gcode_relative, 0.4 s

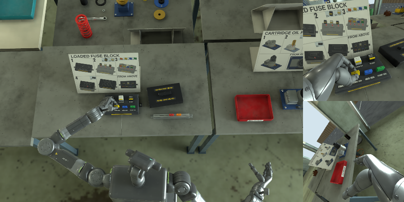R 174 -648 187, 95 20 -24, 12 -95 -30, 96, tips 15 -12 123, 21 106 124, 4 106 125, -13 107 122, -28 104 102. L 503 188 81, 5 -49 -87, -99 -16 3, 0, tips 17 -37 124, 17 -56 126, 6 -45 63, -10 -43 56, -22 -41 51. Base. Camera -64 -101 1783, 34 4 -94, 6 -100 -2

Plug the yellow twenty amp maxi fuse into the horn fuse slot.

T1 G91 G1 X-0.4 Y0.0 Z0.1
T2 G91 G1 X-0.5 Y-0.2 Z-9.2
